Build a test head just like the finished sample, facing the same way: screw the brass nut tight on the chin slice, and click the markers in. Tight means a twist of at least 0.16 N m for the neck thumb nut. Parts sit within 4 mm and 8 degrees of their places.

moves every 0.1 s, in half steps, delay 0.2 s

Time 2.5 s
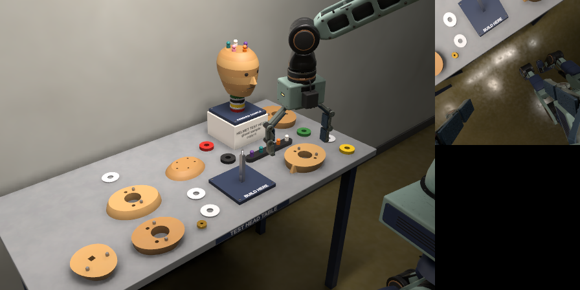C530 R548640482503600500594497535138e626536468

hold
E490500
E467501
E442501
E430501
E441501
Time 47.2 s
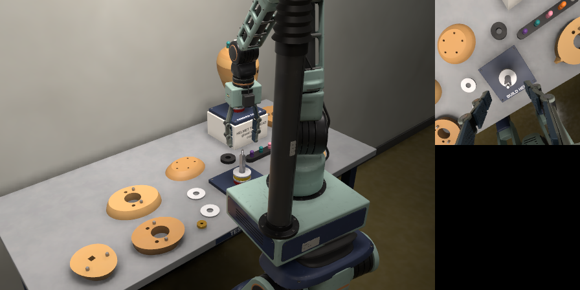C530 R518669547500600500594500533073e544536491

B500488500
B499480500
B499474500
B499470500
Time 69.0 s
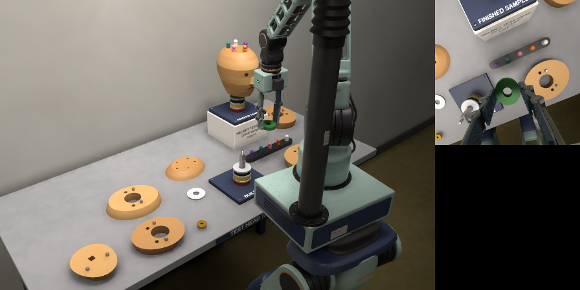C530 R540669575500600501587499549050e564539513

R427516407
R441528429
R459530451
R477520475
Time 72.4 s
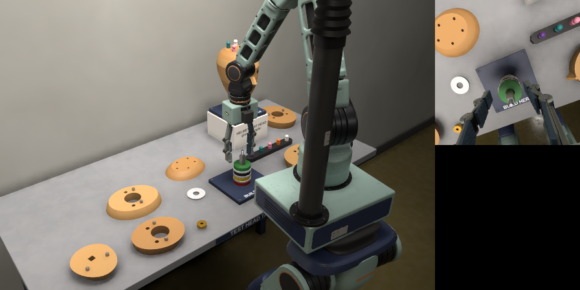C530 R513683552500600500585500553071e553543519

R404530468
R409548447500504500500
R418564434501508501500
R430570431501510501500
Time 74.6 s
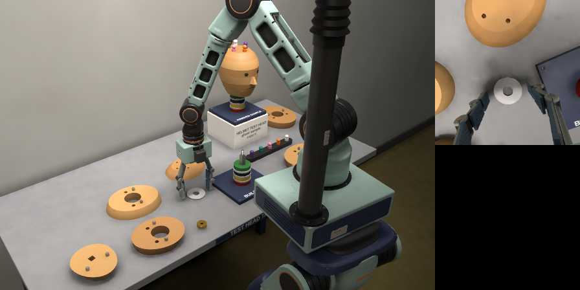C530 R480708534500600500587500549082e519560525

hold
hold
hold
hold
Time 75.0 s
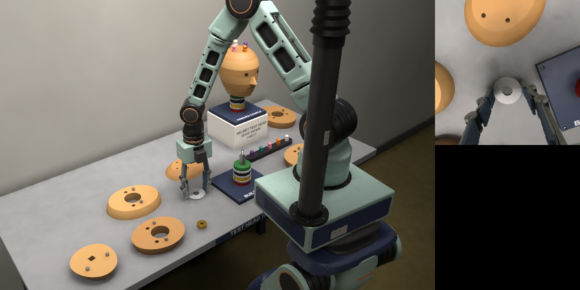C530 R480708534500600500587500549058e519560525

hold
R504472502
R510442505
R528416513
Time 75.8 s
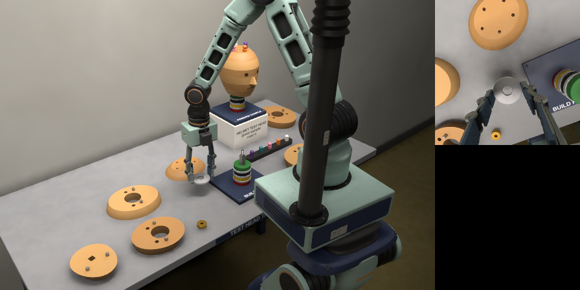C530 R486692536499600500587501549058e534549520

R582422528
R588450528
R586480527
R570508520500502497500
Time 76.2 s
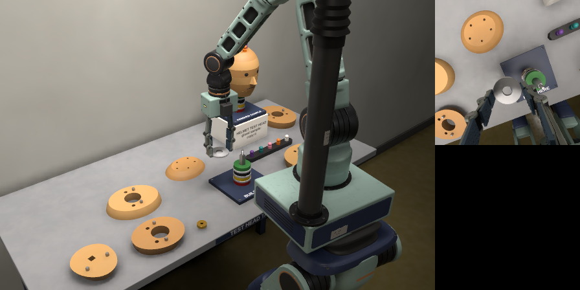C530 R502672542499600500587501549058e553538506

R547524514
R524520508
hold
hold
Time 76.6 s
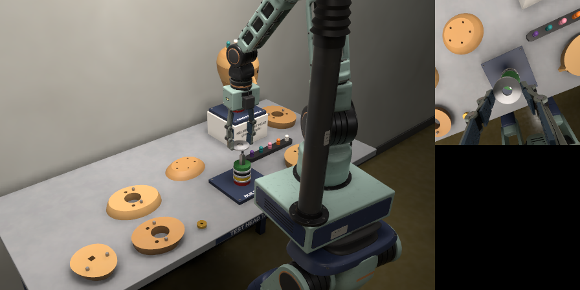C530 R517671547500600500587500549058e557537502

hold
hold
hold
R500514500
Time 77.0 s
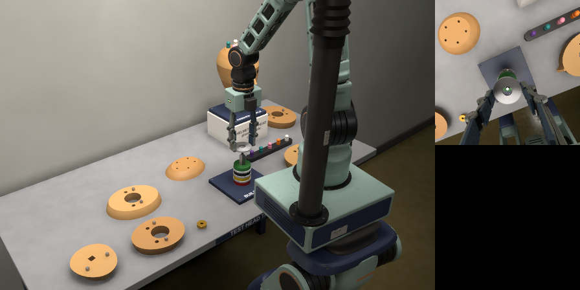C530 R518672547500600500587500549058e557537503

R500528500
R500532500
R500532500
R500538500
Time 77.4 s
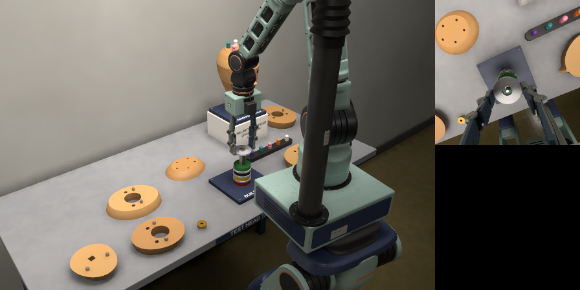C530 R518676547500600500587500549058e556538506

R500540500
R500536500
R500528500e494512529
R500516500
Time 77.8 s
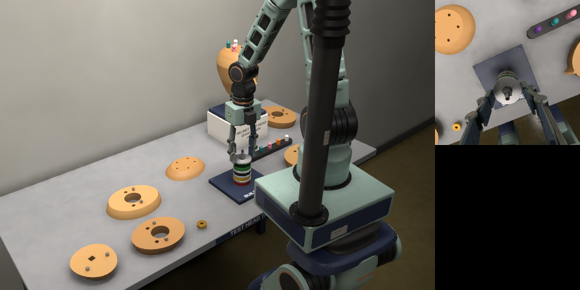C530 R518685547500600500587500549058e554540513

hold
hold
R500500500
hold
hold
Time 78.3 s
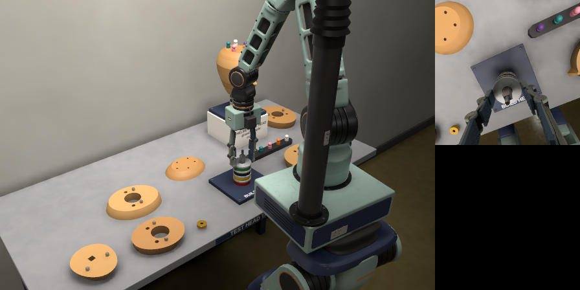C530 R518687547500600500587500549058e553542517

hold
R500500500500500500515
hold
R500502500
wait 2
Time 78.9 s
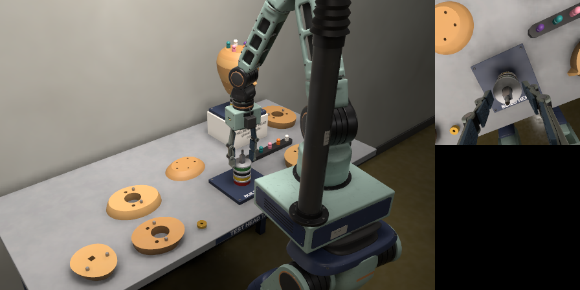C530 R518687547500600500587500549070e553542517

hold
R502482493500502500500
R504464483500506500503
R499466457500514500500
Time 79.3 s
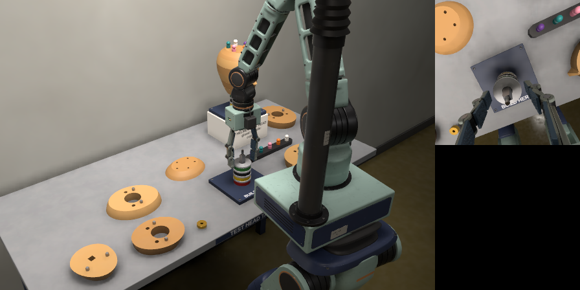C530 R518686547500600500588500548073e553541516

R486482431500518500513
R454496420500512500500
R425504417499502501515
R408510422497494500500
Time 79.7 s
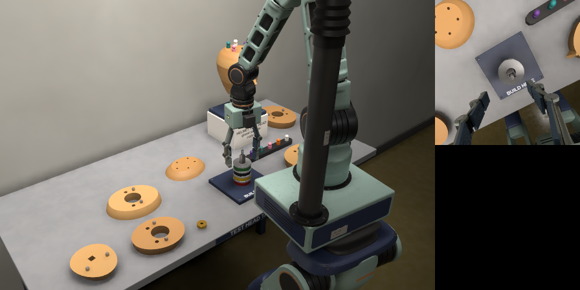C530 R516681536500600501592500539087e555538506

R397512426497490500511
R395516428499488501500
R395516428499486501510
R397518428499484501500
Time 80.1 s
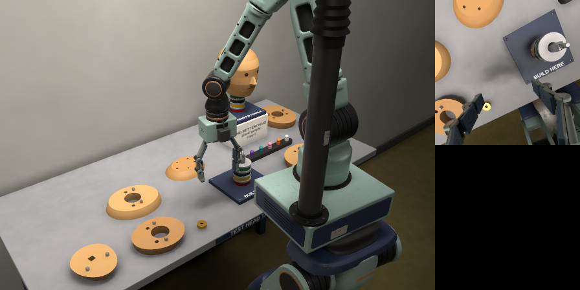C530 R493684517501600500589499545104e541541507

R400518426499484501510
R400518423500486503500e424536499
R400518423500486503510e425540495
R403520423499486501500
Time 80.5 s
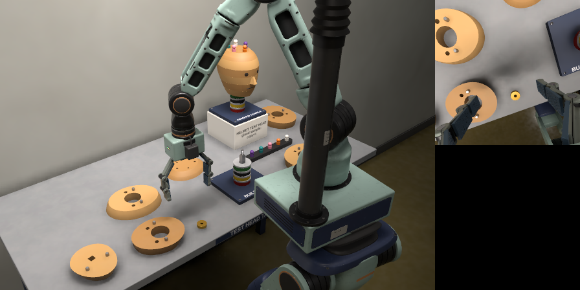C530 R473687502501600500584499554120e528546507

R402520422499484501509
R403520423500484503500
R403520423498484504500
R402522424497484503500
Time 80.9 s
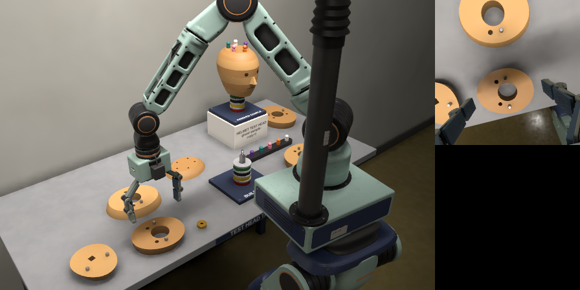C530 R452691485501600500578499563134e511556504

R403524426499484501500
R403526426500484503500
R406526426500484503500
R422524441500486503500
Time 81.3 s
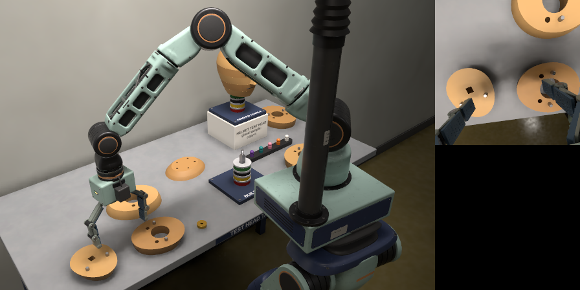C530 R430696469501600500570499571134e495570497

R443520458500490503500
R470510479498494504500e485528492
hold
hold
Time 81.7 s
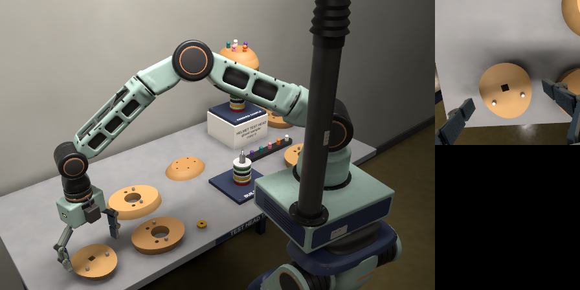C530 R415701456501600500563499578134e484587488

hold
R504512499
R509526498
R507532499
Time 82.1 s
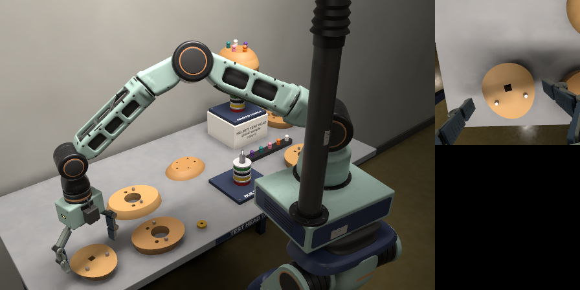C530 R415701457500600500563500578134e484586488

R503528500
R500518500
hold
hold
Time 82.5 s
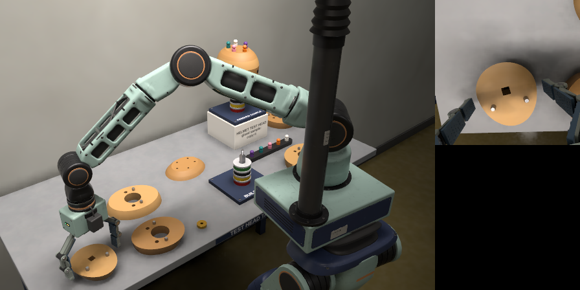C530 R417708456500600500563500578134e483588488

R501498499500500500465
hold
R500500500
hold
hold
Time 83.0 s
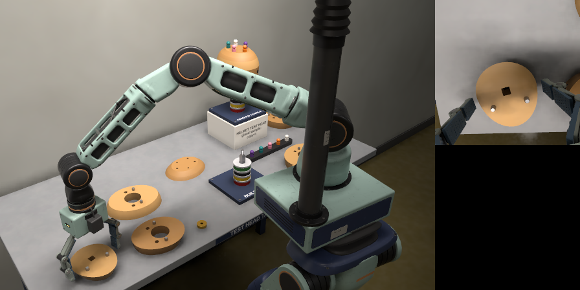C530 R417708456500600500563500578128e483589488

hold
hold
hold
hold
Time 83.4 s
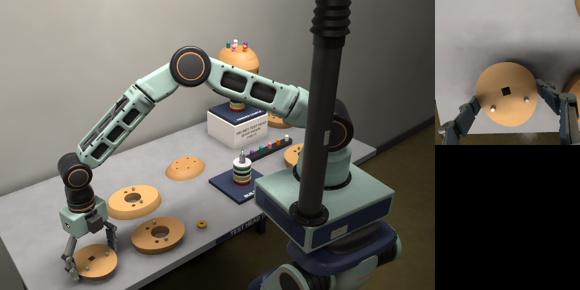C530 R416708456500600500563500578110e483589488

hold
R505478506
R514454512
R535438533500504500500
R560440554501506499500
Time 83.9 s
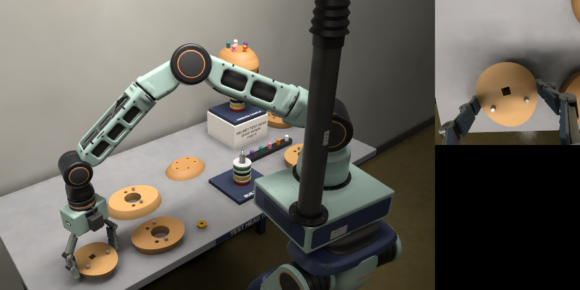C530 R417705457500600500563500578110e483588488

R572444567500506500500
R579450572500506497500e564428550
R584456575500506497500
R585460576500506497500
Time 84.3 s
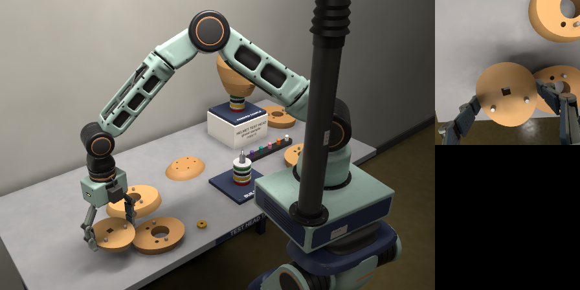C530 R432691471499600500566501575110e498567498

R584462575500506497500
R585464576500506497500
R585464576500504497500
R584464575500504497500
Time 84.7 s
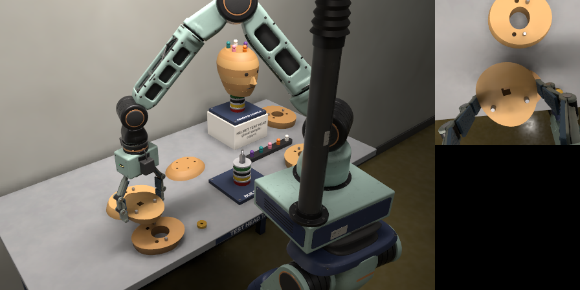C530 R449684485499600500569501572110e510557504

R584466575500506497500
R585468576500506497500
R585468579501506499500
R585470579501506499500
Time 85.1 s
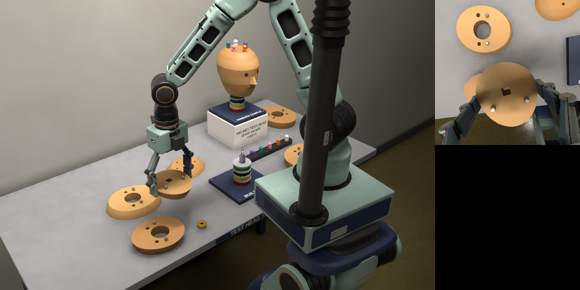C530 R467676502499600500572501570110e529546507

R585472576500506497500
R585474576500506497500
R587478578501506499500
R587484578501506499500
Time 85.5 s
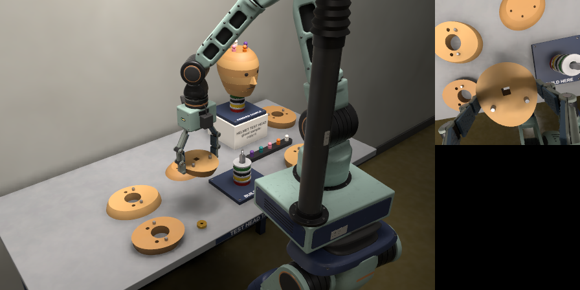C530 R486670519499600500575501566110e546539503

R587496578500506497500
R584506575500506497500
R569514561501506499500
R552518545
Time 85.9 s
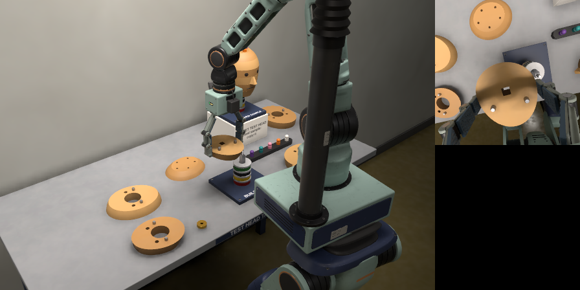C530 R508668538499600499578501563110e556536498

R526514523501502499500
R507504507
hold
R499498501
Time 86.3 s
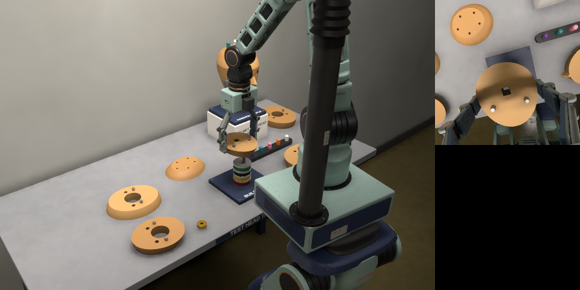C530 R515671544499600500579501561110e557537501

hold
hold
R514504504501500501500
R527510506
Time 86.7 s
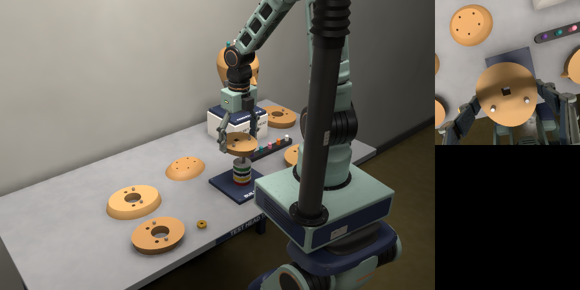C530 R515671544500600500579500561110e557537501

R525516504501500501500
R515520502
R504522502
R500524500e499506528
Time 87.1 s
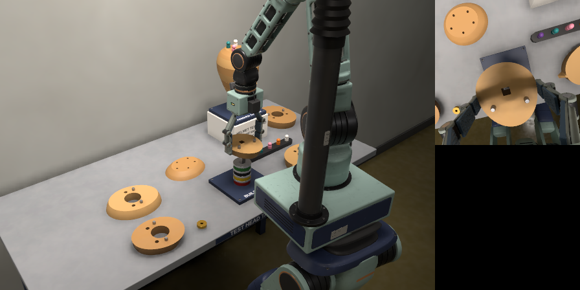C530 R519674545499600501579501561110e558537501

R500524500e499506528
R501524499
R500522500501500501500
R500522500
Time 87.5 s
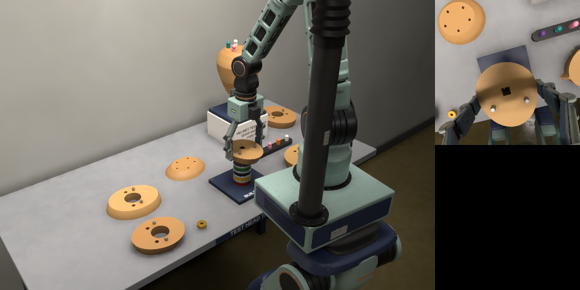C530 R519679545499600501579500561110e557538507

R500522500
R500520500
R499512499
hold
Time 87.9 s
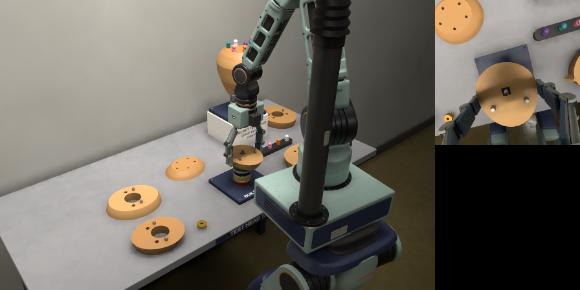C530 R519685545499600501579500561110e555540512

hold
R500500500
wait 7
R500500500500500500517
hold
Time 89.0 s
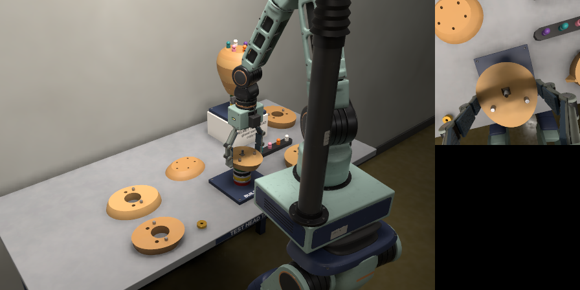C530 R519685545498600501579500561110e554540513

R500502500
hold
hold
hold
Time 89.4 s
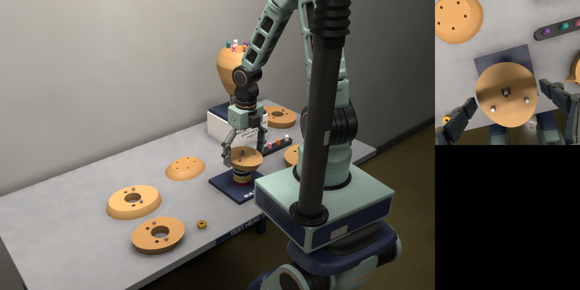C530 R519686545499600501579500561127e554540513

R500474500
R499450496
R492448483500496500500
R482460468500492500488
R467466443499484499500
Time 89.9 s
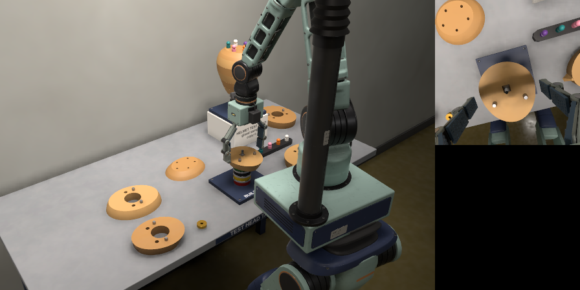C530 R519680545498600502579500561127e557538508

R454474420499476499466
R445494409499470499500
R441514408499466499464
R441538414497464500500
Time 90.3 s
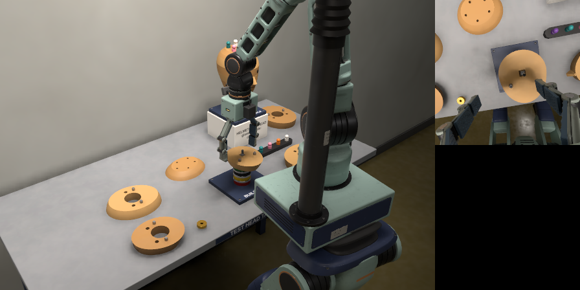C530 R513672533499600502572500570108e558536495

R443556419497462500471
R446568428497464500500
R447574429497466500484
R448576431497466500500
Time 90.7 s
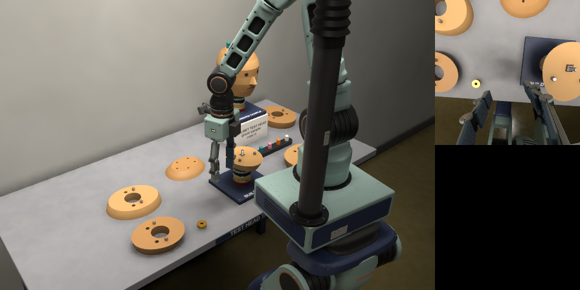C530 R500679514500600501551499586066e550538501

R451572437499468501500
R463556450500474503500
R475538466500482503500
R487520482
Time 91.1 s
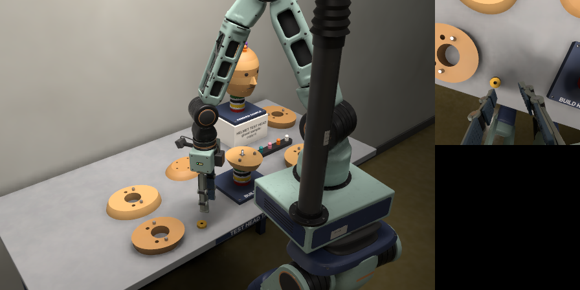C530 R488697498501600500525499597050e523549508

R496506496499498501500
hold
hold
R500514500
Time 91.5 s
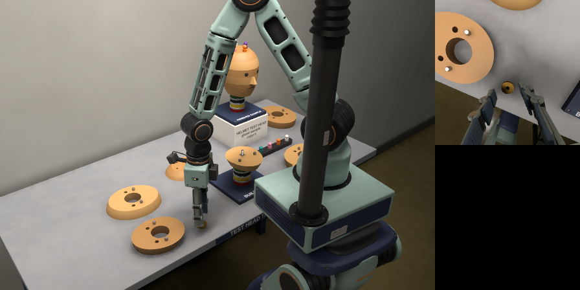C530 R485701495500600500519500598050e520551507

R501526499
R501530499
R500526500
R500516500
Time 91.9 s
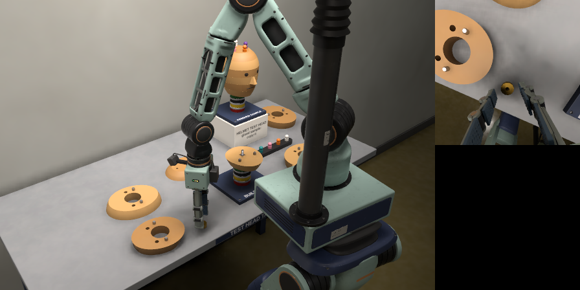C530 R485704495500600500519500598050e517552507

hold
hold
R499498501500500500466
hold
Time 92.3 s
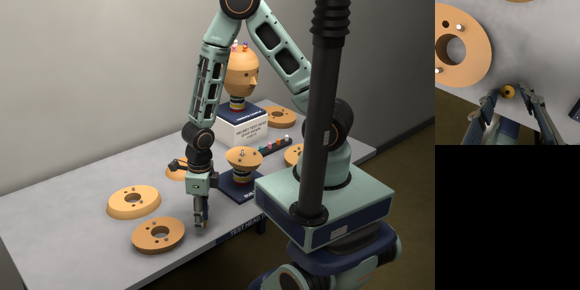C530 R485708495500600500519500598050e513555506

R500500500
hold
hold
hold
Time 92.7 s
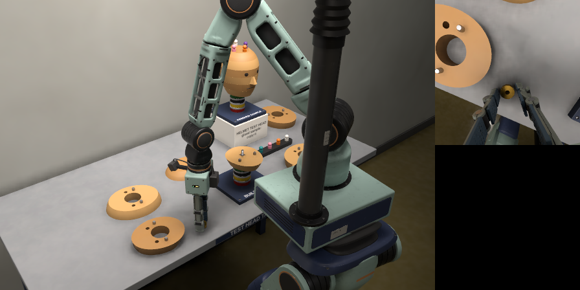C530 R485707495500600500519500598031e514555506

hold
hold
R503476506500496500500
R509450513500488500500
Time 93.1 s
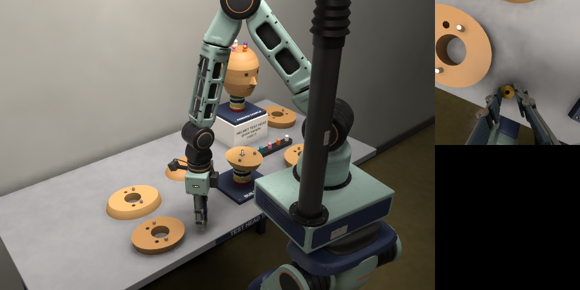C530 R485707495500600500519500598028e514555506

R522432534500466500500
R534430553500446500500
R542434564500436500500
R543440566499432499500
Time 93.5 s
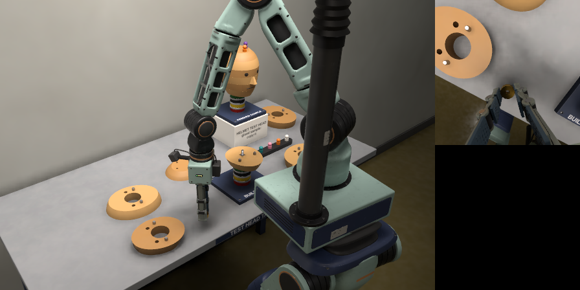C530 R489696500499600500501500600028e531547512

R542444564500434497500
R541446566500434497500
R541448563500436500500e581484491
R541450566500436500500e574486484
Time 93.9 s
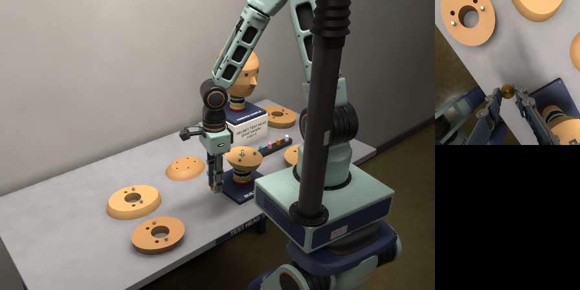C530 R497684512500600500458500591028e548542514

R542456567500434500500e557488470
R542464567500432500500e548494478
R543476569501430499500e549502507
R543488572501430499500e553514535
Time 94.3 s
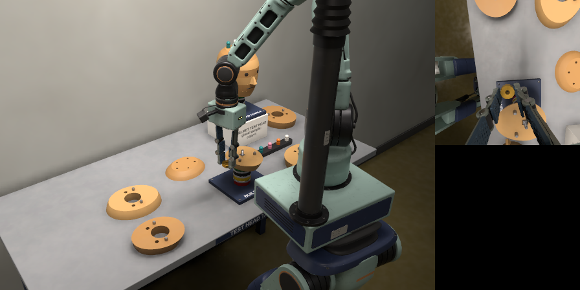C530 R506673527499600500420500561028e563538510

R539500567501432499500e553522549
R533510557500442500500e543524550
R522512539501462499500e527518535
R508506517501484499500e509508513
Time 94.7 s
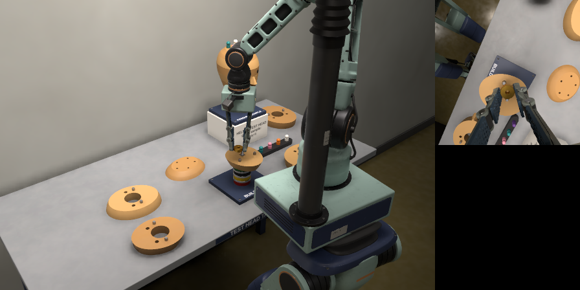C530 R516670543500600500400500507028e578543519

hold
R500500500
hold
R500504500
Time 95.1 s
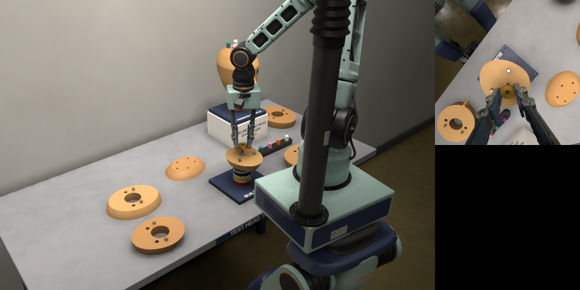C530 R518672547500600500400500495028e579544521

R499510501
R497516503
R499516501
R500514500
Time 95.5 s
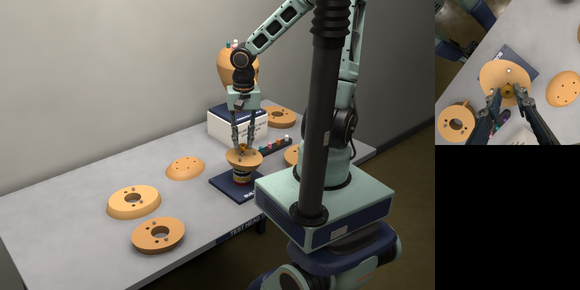C530 R518673547500600500400500495028e578544522

R500514500
R499510501
R499504501
hold
